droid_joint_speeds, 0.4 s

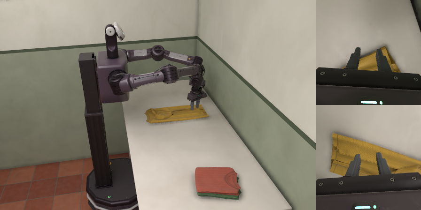R joints 106 18 -117 73 -69 25 32, 574 -98 101, -3 9 -100, -91 -42 -1, 35. L joints 97 -2 -129 32 -75 38 -3, 651 122 81, -3 -2 -100, 78 -63 -2, 35. Torso joints 682. Base. Camera 66 -1735 1087, 13 86 -49, 99 -17 -2

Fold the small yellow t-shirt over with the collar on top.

[-0.19, -0.29, -0.07, -0.67, 0.01, 0.17, 0.09, 0.68, -0.10, -0.11, 0.00, -0.20, 0.07, 0.09, 0.62, 0.68, 0.003, 0.000, 0.000, 0.000]
